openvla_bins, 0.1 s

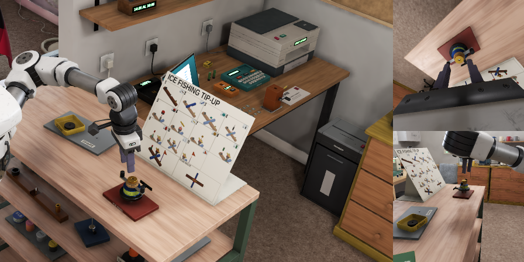R -196 92 1670, 0 81 58, -44 -53 73, 40. Camera 1959, 13 -83 -55

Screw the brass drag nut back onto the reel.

123 124 122 132 128 113 93
